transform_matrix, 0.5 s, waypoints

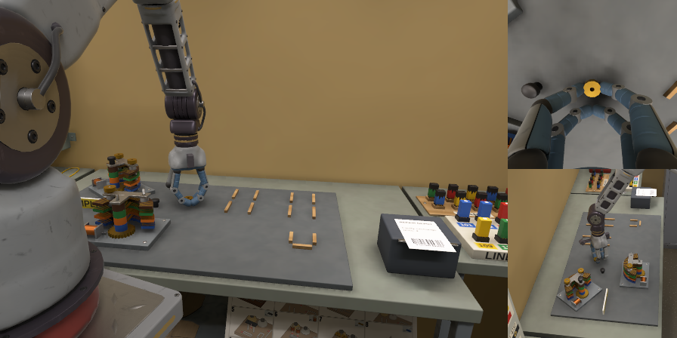R 798 179 27, -1 0 -100, 70 -72 0, 19, tips 18 -17 146, 18 18 146, -18 6 142, -18 -6 142. Base. Camera 84 -312 388, 87 38 -31, 40 -92 1
matrix: 0.717 0.697 -0.006 0.798 0.697 -0.717 -0.005 0.179 -0.008 -0.001 -1.000 0.027; gripper: 0.019; thumb: 0.018 -0.017 0.146; index: 0.018 0.018 0.146; middle: -0.018 0.006 0.142; ring: -0.018 -0.006 0.142
base: 0.000 0.000 0.000

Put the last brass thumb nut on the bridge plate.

matrix: 0.598 0.801 -0.005 0.789 0.801 -0.598 -0.005 0.180 -0.007 -0.001 -1.000 0.067; gripper: 0.004; thumb: 0.018 -0.003 0.141; index: 0.018 -0.003 0.138; middle: -0.018 -0.002 0.138; ring: -0.018 0.002 0.138
base: 0.000 0.000 0.001
